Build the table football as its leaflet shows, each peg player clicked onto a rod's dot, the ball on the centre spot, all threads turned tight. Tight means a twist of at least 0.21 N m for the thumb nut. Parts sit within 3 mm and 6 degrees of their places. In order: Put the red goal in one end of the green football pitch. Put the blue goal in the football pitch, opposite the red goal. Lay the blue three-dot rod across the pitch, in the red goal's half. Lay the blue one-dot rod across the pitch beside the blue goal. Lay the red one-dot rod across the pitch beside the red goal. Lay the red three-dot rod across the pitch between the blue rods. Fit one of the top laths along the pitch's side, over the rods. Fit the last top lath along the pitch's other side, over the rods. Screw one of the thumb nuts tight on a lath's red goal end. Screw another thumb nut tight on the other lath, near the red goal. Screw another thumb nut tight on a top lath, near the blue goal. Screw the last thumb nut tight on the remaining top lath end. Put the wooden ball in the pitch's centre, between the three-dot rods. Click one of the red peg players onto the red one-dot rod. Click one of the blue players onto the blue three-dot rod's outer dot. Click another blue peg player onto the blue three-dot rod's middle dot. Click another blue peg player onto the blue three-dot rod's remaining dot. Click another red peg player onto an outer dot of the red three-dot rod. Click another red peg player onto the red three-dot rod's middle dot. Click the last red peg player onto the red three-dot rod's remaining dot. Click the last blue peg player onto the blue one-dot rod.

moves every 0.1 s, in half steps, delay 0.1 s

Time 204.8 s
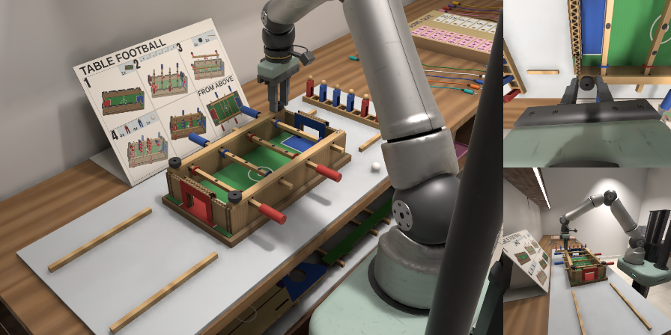C534 R510652538500600500446500416034e540554462

R500500500500384500500
R500500502500384502500
R500500500500384500500
R500500500502384500500
R500500500500392500500
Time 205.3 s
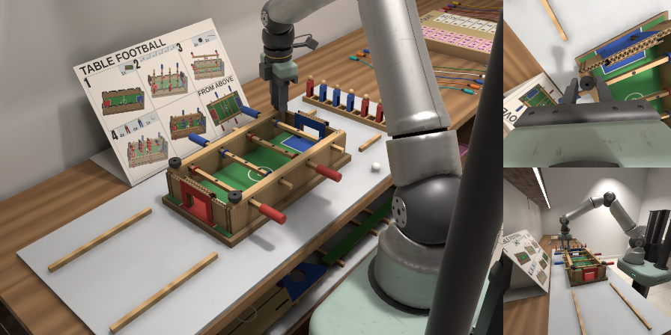C534 R510652538500600500551500414034e547554465

R502500500500426500500
R500502500500460500493
R500500500500484500500
R500500500500496500493
hold
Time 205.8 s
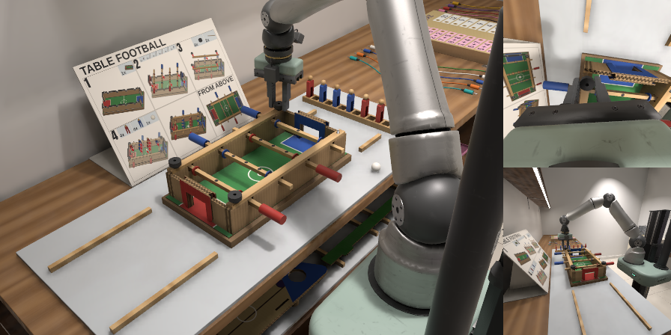C534 R510652538500600500586500448027e552555467

R500500498500500500493
R500500498500500500504
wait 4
R500500498500546500500
R500500498500594500500
R500500500500610500500
R500500500498608500500
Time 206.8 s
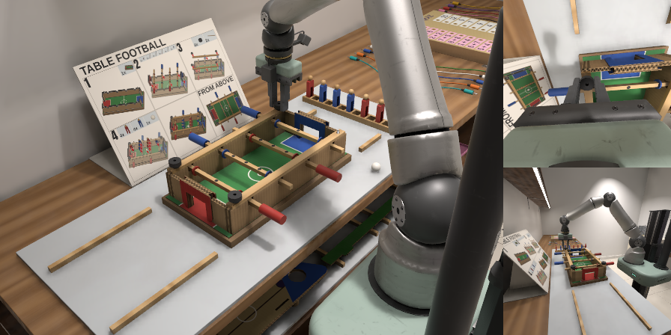C534 R510652538500600501563500422026e549554465

R500500500500608500500
R500500500500610500500
R500500500500610500500
R500500500500608500500
R500500500500610500500
